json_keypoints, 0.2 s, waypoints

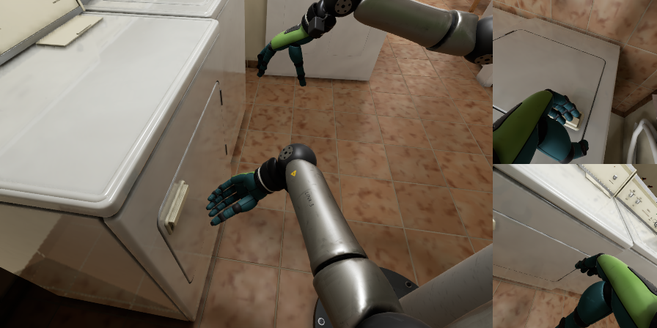R 639 0 879, 0 0 -100, 94 35 0, 96, tips 15 -12 123, 21 106 124, 4 106 125, -13 107 122, -28 104 102. L 507 344 728, 21 94 -28, -53 35 77, 42, tips 15 -18 124, 21 -75 125, 4 -75 125, -12 -76 122, -27 -78 109. Camera 248 492 1250, 48 -44 -76, -69 -73 -1
{"right": {"points": [639.3, -0.2, 999.0, 585.0, -20.7, 879.0, 693.6, 20.0, 878.9], "thumb": [14.9, -12.0, 123.1], "index": [21.1, 105.6, 124.2], "middle": [3.9, 106.3, 125.3], "ring": [-12.6, 106.7, 121.6], "little": [-28.2, 104.3, 102.2]}, "left": {"points": [481.9, 231.3, 761.5, 491.0, 354.5, 752.1, 523.6, 333.0, 704.3], "thumb": [15.2, -18.3, 124.1], "index": [21.0, -74.8, 125.4], "middle": [4.1, -75.3, 125.2], "ring": [-12.4, -75.5, 121.7], "little": [-27.4, -77.9, 109.1]}}

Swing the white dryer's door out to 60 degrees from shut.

{"right": {"points": [639.3, -0.4, 998.9, 584.9, -20.7, 878.9, 693.6, 20.0, 878.9]}, "left": {"points": [484.7, 232.7, 731.6, 517.2, 352.0, 741.5, 541.2, 333.8, 687.3], "thumb": [15.4, -18.0, 124.2], "index": [20.9, -75.6, 125.5], "middle": [4.1, -75.2, 125.2], "ring": [-12.5, -75.3, 121.7], "little": [-27.3, -77.8, 109.1]}}
